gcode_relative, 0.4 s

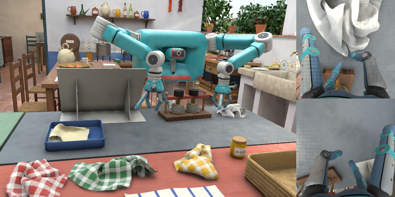R 481 -265 120, -1 0 -100, -92 -40 1, 26, tips 0 -20 123, 96 0 109, 0 20 123, -92 0 112. L 329 201 54, 0 1 -100, 64 77 1, 26, tips 0 20 123, 92 0 112, 0 -20 123, -96 0 109. Base. Camera 1489 -644 452, -91 32 -26, 32 95 4

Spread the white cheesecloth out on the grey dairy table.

T2 G91 G1 X-6.4 Y-0.1 Z-18.2 A0.0 B0.1 C11.0 S26.6
